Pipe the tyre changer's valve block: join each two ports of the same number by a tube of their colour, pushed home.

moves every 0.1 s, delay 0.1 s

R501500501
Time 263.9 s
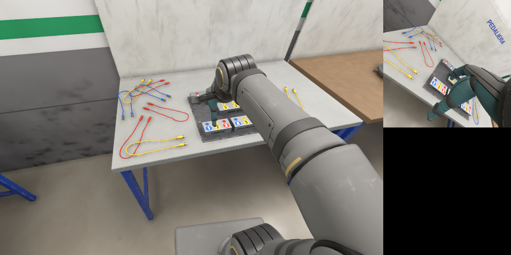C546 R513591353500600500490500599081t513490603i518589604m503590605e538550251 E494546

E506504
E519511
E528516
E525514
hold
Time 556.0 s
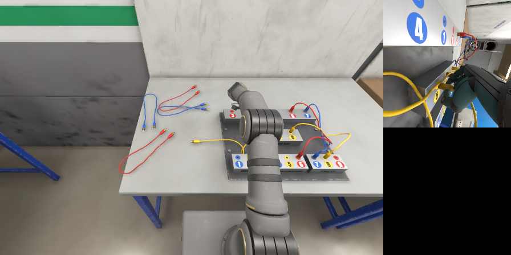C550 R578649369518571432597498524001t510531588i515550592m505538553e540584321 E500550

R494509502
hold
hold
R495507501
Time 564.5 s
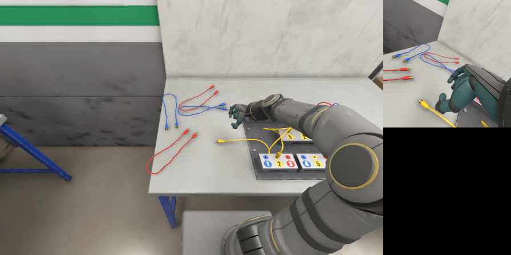C550 R537631367465594498492500600018t514518590i514561591m505537562e555551274 E500550

R506524501499500504500
R509532501499500510500
R510533501498500516500
R509532501498499520500
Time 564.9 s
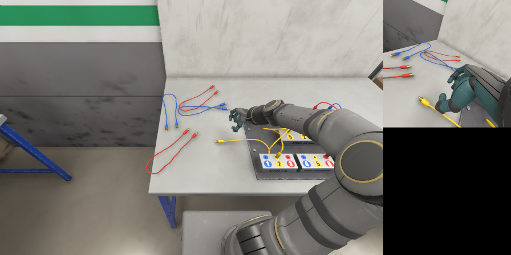C550 R538637367460592497492500600018t514518590i514561591m505537562e561553276 E500550

R508531501498500522500
R505532501498500521500
R502534501498500518500
R497533500499500512500
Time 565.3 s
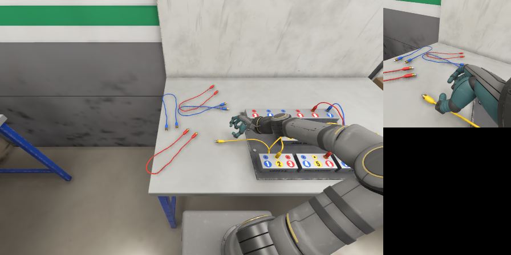C550 R540648367439579495492500600018t514518590i514561591m505537562e581568280 E500550

R494530500
R494520500
R496511500
hold
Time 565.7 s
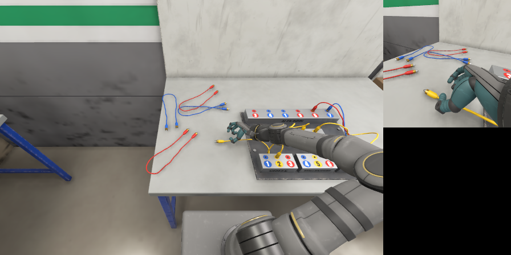C550 R538655367435575494492500600018t514518590i514561591m505537562e586575282 E500550

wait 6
R500499501
hold
hold
R492504499500504497500
R485508498500508494500
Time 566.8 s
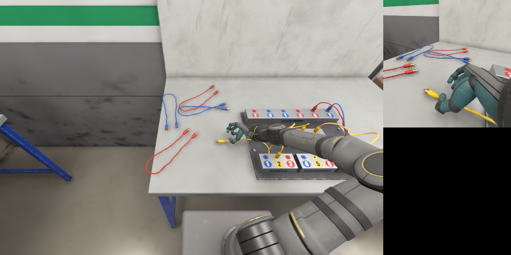C550 R538656367435575494492500600018t514518590i514561591m505537562e587576283 E500550

R480513497500511491500
R480517497500511490500
R485518498500508493500
R491517498
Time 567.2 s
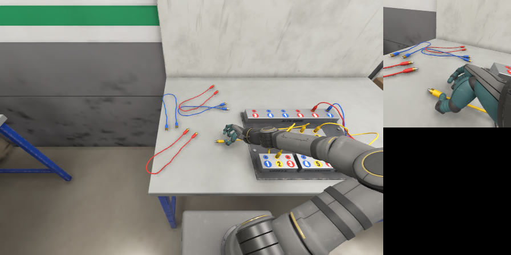C550 R533659367440580500501500600018t514518590i514561591m505537562e586575283 E500550

R496512499500502498500
hold
hold
Rt500503500i500497500
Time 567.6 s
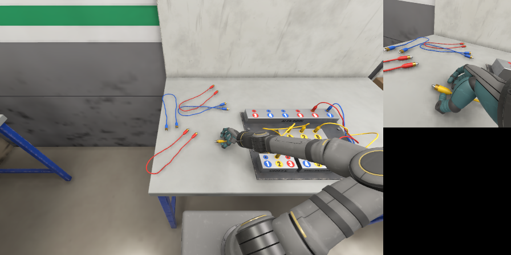C550 R531663367443582503505500600018t514518590i514561591m505537562e587578285 E500550

Rt500505500i500495500
hold
Ri501495500
Ri501495500
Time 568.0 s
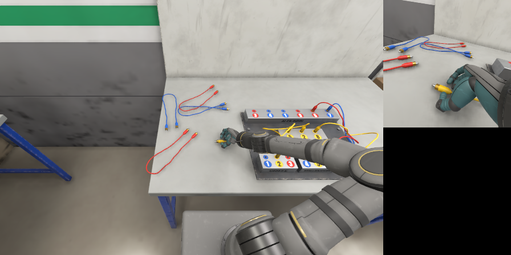C550 R531664367443582503505500600013t514522590i514557591m505537562e587578285 E500550

Rt501501500i501495500
Rt500502500i500495500
Rt500503500i500495500
Rt500503500i500495500
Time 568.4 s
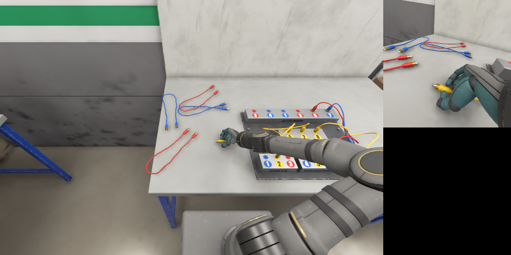C550 R531664367443582503505500600008t514524590i515552591m505537562e587578285 E500550

Rt500503500i500495500
Rt500501500i500495500
Rt501502498i501497498m500500499
Rt501506497i501494496m500500497
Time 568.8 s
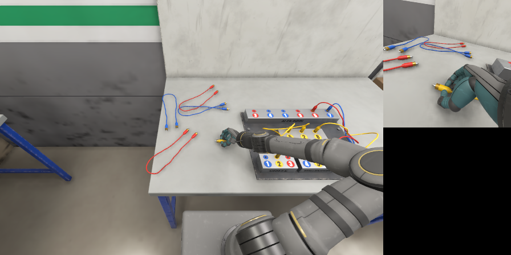C550 R531664367443582503505500600004t514526591i515547592m505537562e587578285 E500550

Rt501510495i502492494
R500499500m500500497
R501492500t500508497i501493497m500500497
R501484501t500506498i500495498
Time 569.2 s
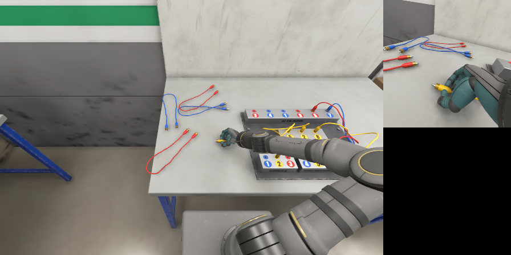C550 R531664367443582503505500600003t515526590i516547592m505537560e587578285 E500550

R500473501m500500497
R500465501i501494497
R500461500m500500497
R500463500
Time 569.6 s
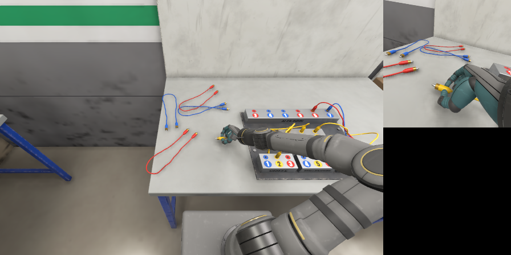C550 R531657367443582503505500600003t514526590i515548592m505537556e583572283 E500550

R500474500
R500485500m500501498
hold
hold
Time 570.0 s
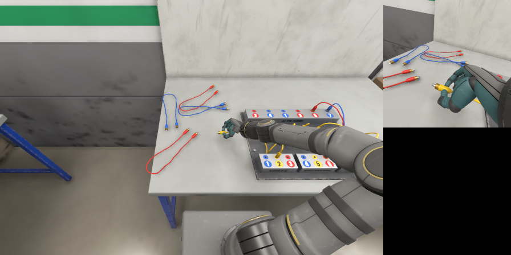C550 R531648367444583503505500600003t514526591i515547592m505537554e577564279 E500550

hold
hold
R500511500
R500522500
R500533500
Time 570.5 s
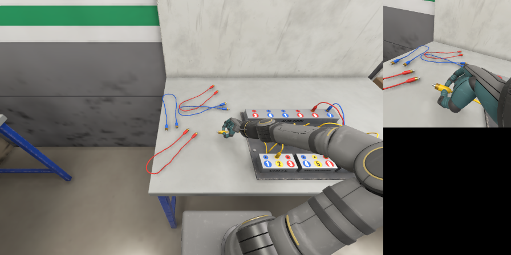C550 R531649367443582503505500600004t514526591i515547592m505538553e579565280 E500550

R500538500
R500536500
R500531500t500504498i501495497
R500520500t500501499i500498499
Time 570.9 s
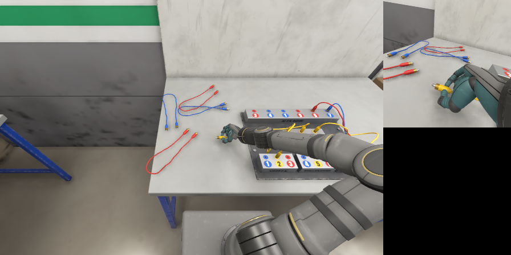C550 R531658367443582502505500600004t514526591i515547592m505538553e584573283 E500550

R500511500t500499500i500501500
Rt500499500i500502500
Rt500498500i500503500
Rt500497500i500503500
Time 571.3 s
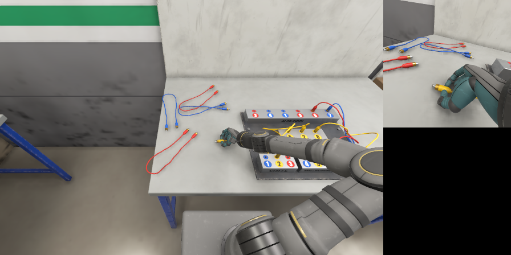C550 R531663366443582503505500600005t514525590i515549592m505538553e587577285 E500550

Rt500494500i499507500m500500501
Rt499491500i498511499m500499505
Rt499494500m500498506
Rt499498500m500499506
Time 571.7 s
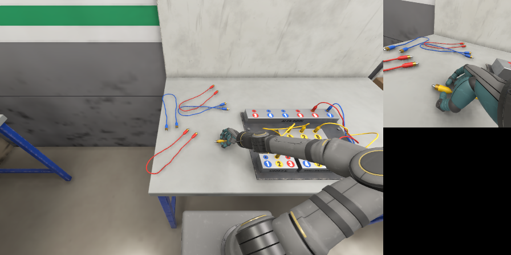C550 R531663366443582503505500600014t514520590i515555592m505538554e587578285 E500550

R502498500t500501500i500502500m500500505
R508490500
R515480500m500500503
R519474500
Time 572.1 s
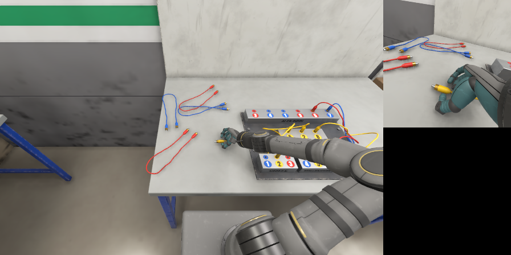C550 R532663366443582502505500600018t514518590i514561591m505537561e587577284 E500550

R518474499
R513481499
hold
hold
